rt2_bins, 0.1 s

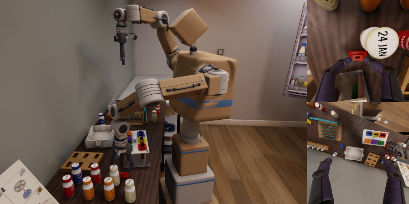R 380 -136 513, 2 0 -100, 0 100 0, 126, tips 0 -74 146, 0 74 147. L 427 205 39, 0 0 -100, 96 -26 0, 31, tips 0 24 146, 0 -23 147. Base. Camera 438 1014 683, -19 -92 -35, -98 20 -1

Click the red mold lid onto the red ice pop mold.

0 128 128 128 128 128 128 0 128 128 128 128 128 128 128 128 124 128 128 128 191 128 128 128 128 128 128 128 128 128
